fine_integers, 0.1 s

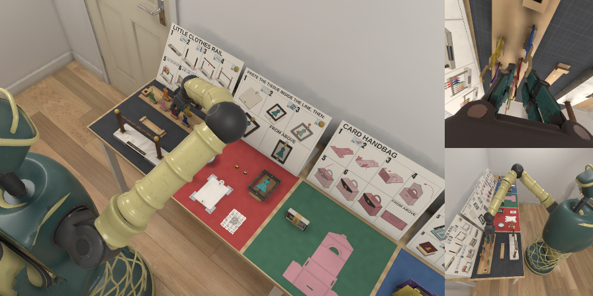R 756 -27 85, 7 41 -91, -99 17 1, 25. Base. Camera -83 -691 1310, 51 26 -82, 50 -86 4
75573,-2732,8515,-17927,21325,4016,2459,0,0,0

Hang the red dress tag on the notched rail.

75498,-2727,6689,-17878,21340,3989,2459,-3,0,0
